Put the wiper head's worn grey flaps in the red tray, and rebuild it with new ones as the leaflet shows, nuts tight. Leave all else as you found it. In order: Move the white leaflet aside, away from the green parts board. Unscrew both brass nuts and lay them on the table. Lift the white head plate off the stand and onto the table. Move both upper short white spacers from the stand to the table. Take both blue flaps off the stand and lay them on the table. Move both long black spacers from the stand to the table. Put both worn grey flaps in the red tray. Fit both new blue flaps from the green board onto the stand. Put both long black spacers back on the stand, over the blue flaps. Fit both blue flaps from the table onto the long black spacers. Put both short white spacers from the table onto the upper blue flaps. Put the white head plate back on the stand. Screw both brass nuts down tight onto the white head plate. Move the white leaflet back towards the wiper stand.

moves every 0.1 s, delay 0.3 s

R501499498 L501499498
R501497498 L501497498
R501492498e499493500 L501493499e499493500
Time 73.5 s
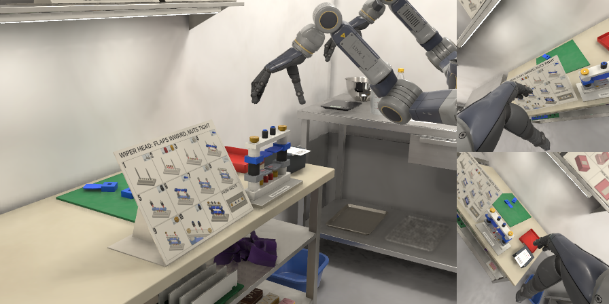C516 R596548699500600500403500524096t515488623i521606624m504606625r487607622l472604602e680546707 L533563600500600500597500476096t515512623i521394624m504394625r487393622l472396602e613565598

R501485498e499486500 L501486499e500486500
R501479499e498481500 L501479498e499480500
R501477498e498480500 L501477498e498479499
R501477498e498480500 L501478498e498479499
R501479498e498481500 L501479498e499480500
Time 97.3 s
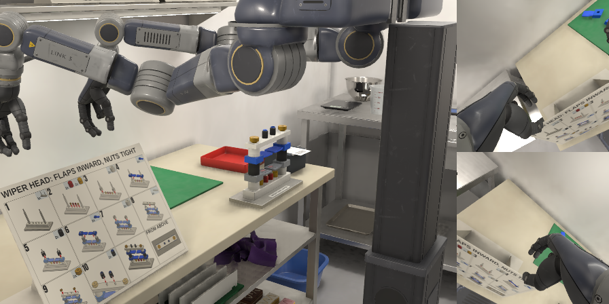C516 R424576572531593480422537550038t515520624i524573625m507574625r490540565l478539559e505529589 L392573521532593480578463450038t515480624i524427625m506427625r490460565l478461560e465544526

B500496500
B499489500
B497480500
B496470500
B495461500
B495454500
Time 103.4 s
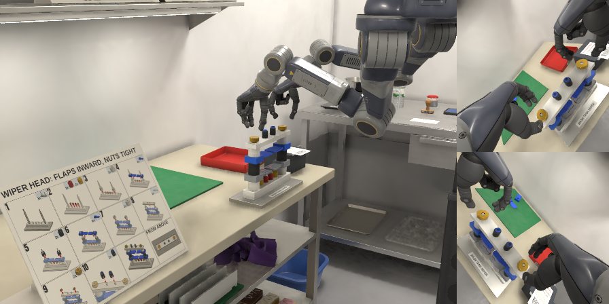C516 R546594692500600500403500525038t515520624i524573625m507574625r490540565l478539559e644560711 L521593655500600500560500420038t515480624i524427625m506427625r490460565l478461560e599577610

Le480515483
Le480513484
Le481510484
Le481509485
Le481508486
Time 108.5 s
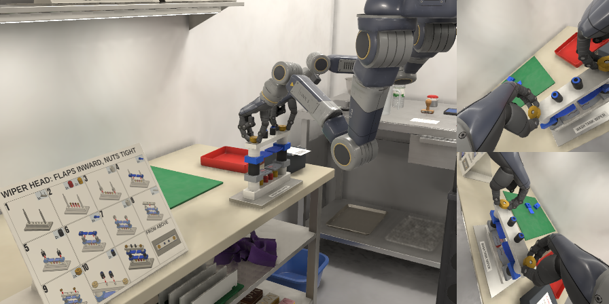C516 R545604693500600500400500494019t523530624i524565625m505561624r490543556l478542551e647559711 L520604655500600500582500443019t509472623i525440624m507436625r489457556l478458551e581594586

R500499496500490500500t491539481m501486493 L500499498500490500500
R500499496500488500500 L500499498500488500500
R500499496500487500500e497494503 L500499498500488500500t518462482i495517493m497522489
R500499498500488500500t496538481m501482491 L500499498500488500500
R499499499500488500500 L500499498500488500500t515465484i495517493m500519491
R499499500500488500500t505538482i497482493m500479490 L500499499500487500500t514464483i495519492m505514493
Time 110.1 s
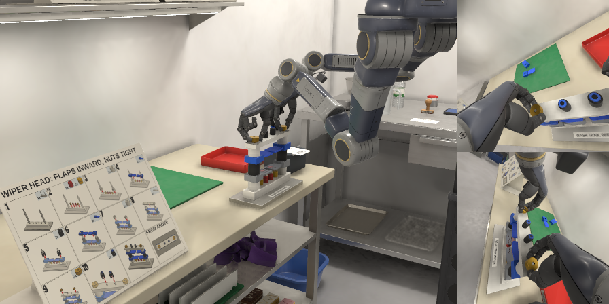C516 R546604691500600500409500460019t507530623i525561624m505565625r490543556l478542551e645557712 L520604653499600500597501477016t527470623i520435625m504443623r490457556l478458551e583592590

Rt499498499i500504500m499505500 L502499503t500503500i499496500m500496500
Rt504493500i499509500m500506500r500498504l501498503 Lt494506500i501494500m501490501r500502504l501501504
Rt506495501i499509501m501503500r500499504l500499503 Lt491505501i502497500m501489502r500501503l500501503
Rt507497501i499505501m502501500r500498507l500499504 Lt491503501i503499500m502490502r500502507l501502506
Rr500500504l500499502 Lt494500500m502496501r500500504l500501502
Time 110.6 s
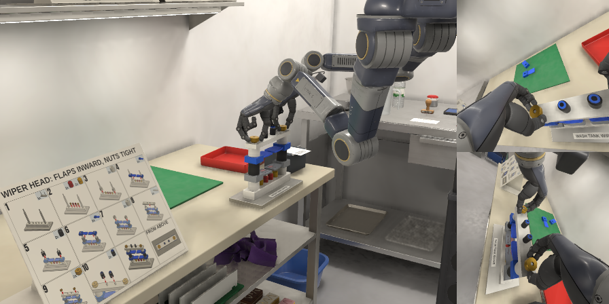C516 R545603691500600500408500460027t507526623i525565624m504569625r490543556l478542551e645557712 L520603654499600500597501476024t527474624i520431626m504438623r490457556l478458551e583592590

Rt503501500m501500500r500500504l501498504 Lm501500500r500500504l500500502
Ri500499500r500500502 Lt498499500r500500502l500500502
Rr500500502l501499503 Lm500501500r500500502
R500499499r500500502 Lt499500500
Rr500499501l500500502 Lr500500501l501500502
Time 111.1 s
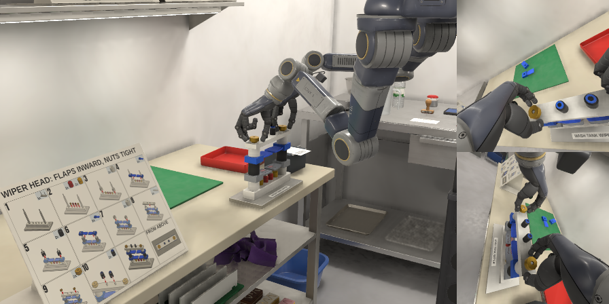C516 R545603692500600500408500460037t514521624i524573626m506572625r490541562l478540555e645556712 L520603655499600500597501476036t517478624i523428626m506427625r490459562l478460556e583592590

Rr500499501 L501499498501501500500r500501501
R501499498500505500500 L501500498501505500500
R501499498500512500500 L500500498500511500500r500501501
R501500498500523500500 L500499498500524500500
R501500498500534499500 L501499498500535500500l500501500
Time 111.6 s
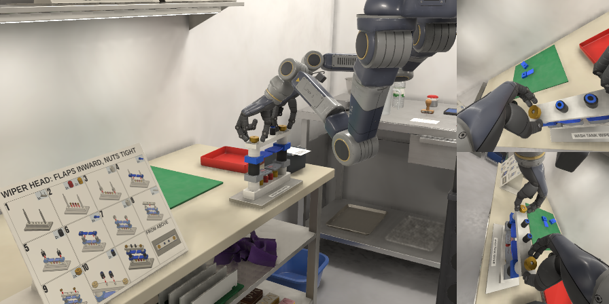C516 R545603692500600500408500461036t515521624i524572625m506572625r490540566l478539560e645556712 L520603655500600501597501474035t515478624i523428626m506428625r490459565l479460559e583592590

R500499498500540500500 L500500498500540500500
R499499498500541500500e490513493 L500500499500541500500
R499499498500541500500 L500499499501540500500
R500499499501539500500 L500499499501537500500e487495507
R500499499501524500500 L500499498500524500500
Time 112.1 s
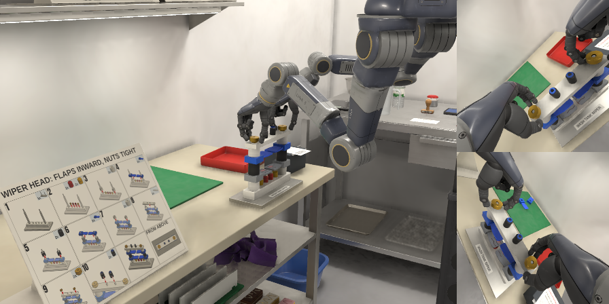C516 R546604692500600500401500516036t515521624i524572625m506572625r490540566l478539560e647560711 L520604654500600500568500426035t515478624i523428626m506428625r490460566l479461559e580594585

R501500499501508500500
hold
R502499499
L501500499
hold
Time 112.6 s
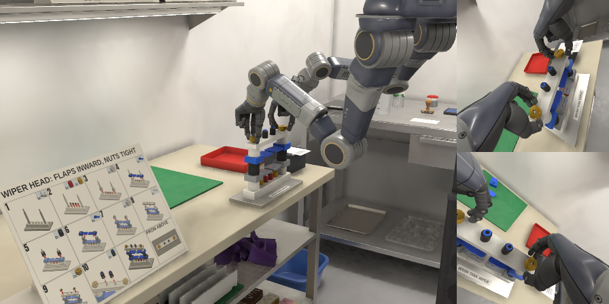C516 R545604692500600500418500557036t515521624i524572625m506572625r490540566l478539560e639566707 L520603654500600500529500404035t515478624i523428626m506428625r490460566l478461559e575593587

hold
R499500498
R500500498
hold
hold
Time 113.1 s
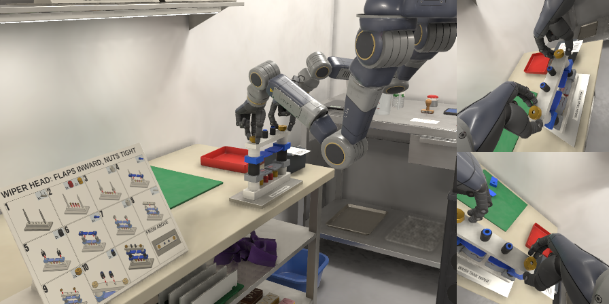C516 R545603692500600500418500557036t515521624i524572625m506572625r490540566l478539560e639565707 L520603655500600500530500405035t515478624i523428626m506428625r490460566l478461559e575593587

Rt500504500i500495500m500495500 Lt500496500i501506500m500505500
hold
Ri500495500m500495500 Lt500496500i500506500m500505500
Rt500503501i500494500m500495500 Lt500501500i500507499m500505500
Rt500503501i500495500m500495500 Li500507500m500505500
Rt500504501i500499500m500500499 Li500506500m500505500
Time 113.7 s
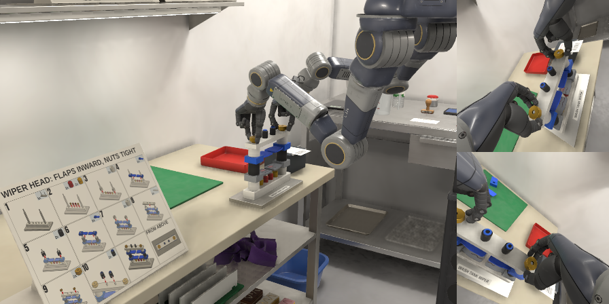C516 R545604692500600500418500557028t515525624i524568625m506568625r490540566l478539560e639566707 L520603654500600500530500405027t515475624i524433626m506432625r490460566l478461559e575593587

Rt500504499i499497499m500498499 Lt500495499i499502499m500502499
Rt501513496i499493498m500494497r500500498l501501498 Lt501485497i498505497m500505497r500499498l500499498
Rt502521493i498488496m499489496r500500497 Lt501477494i498509496m500508496r500500497l501500497
Rt502522493i498487496m499488496l501501497 Lt502478493i498511496m500510495l501499497
R500499499500493500500t502522493i498487496r500500497l501500497 L500499498501493500500t501478493i498512496m499511495r500500497l501499497
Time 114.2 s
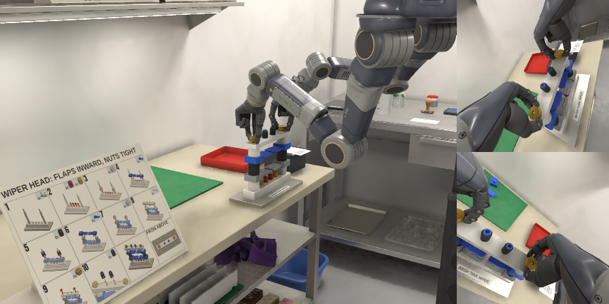C516 R545604692500600500418500557024t515527625i524565626m506566625r490540566l478539560e639566707 L520603655500600500530500405024t515476624i524438626m506436626r490460566l478461559e575593587

R501499499500481500500r500500497 L500499499501481500500r500500497
R501499499500473500500l500500498e516486509 L500499499500473500500t501479494l500500498
R501499499500471500500r500500497l500500498 L500499499500470500500m500511496r500500497l500500498
R501499499500470500500 L500499498500470501500
R501499498500470500500r500501497l500501498 L500499498500470501500r500499497l500499498
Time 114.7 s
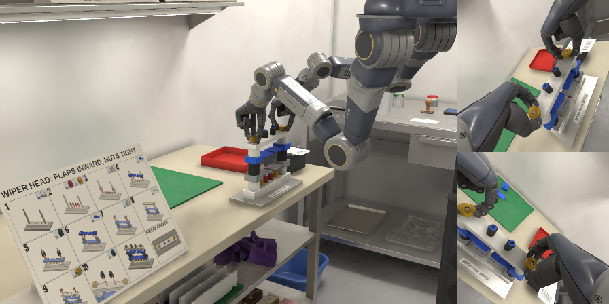C516 R545604692500600500409500541021t515528624i524564625m505564625r490540561l479540556e642564708 L520604655500600501547500412021t515473624i523438625m506436625r490460561l479460555e577593586

R501499498500470500500 L501499498500470500500
R501499499499470500500t501522493l500501498 L501499498500470500500
R500499499499477500500 L501499498500477500500r500499498l500499498
R500499498500489500500r500501499l500501498 L501499498500489500500
hold
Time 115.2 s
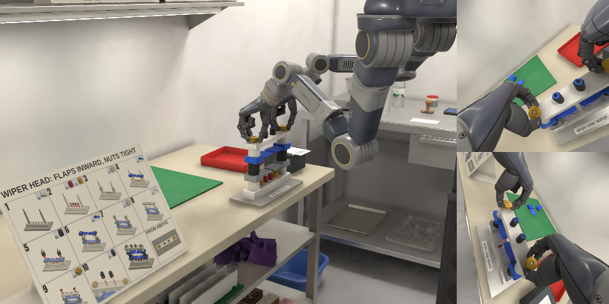C516 R545604692500600500401500485021t516528624i524564625m505564625r490541558l479541553e647556712 L520603655500600501588501452021t515473624i523438625m506436625r490459558l478459552e582594586

Lm499512495r499498499
Rt500522492r499501499
R501499498500493500500 L501499498500494500500
R501499498500480500500 L501499498500482499500
R501499499500472500500 L501500498500473499500
R501499499500470500500e481496501 L501500498500470500500
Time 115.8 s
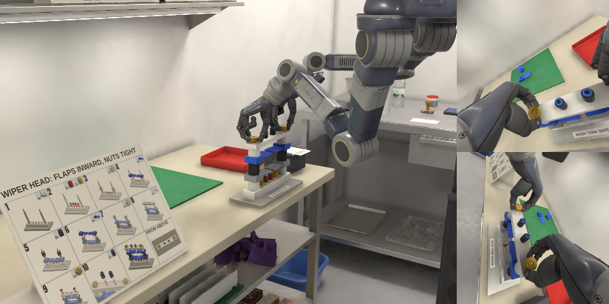C516 R545604692500600500405500470021t516528624i524563625m505563625r490542557l478542551e646555713 L520603655499600500594501466021t514473624i523438625m506436625r490457556l478458551e583593589

R501499499500470500500 L502499498500470500500
R501499499500470500500 L502499498500470500500
R501499499501470500500 L502500498500470499500
R501499498501470500500e470492497 L502500498500470499500
R500499498500477500500 L502499499500477499500
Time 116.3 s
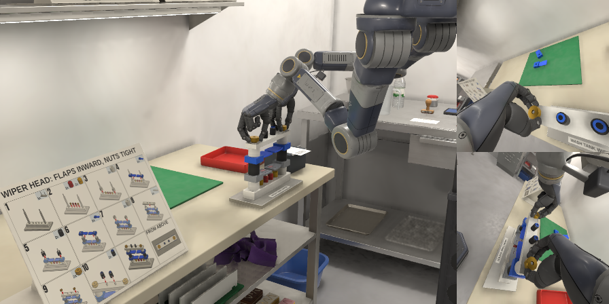C516 R545604692500600499429500429021t515528624i524563625m505564625r490542556l478542551e638554713 L520603655499600501599501512021t515473624i523438625m505436625r489457556l478458550e583588597

R500499498500489500500 L502499499500489500500
hold
hold
hold
R501499499501505500500t500512497i499494498m500495498 L502500499500505499500t501489498i499506499m500506498
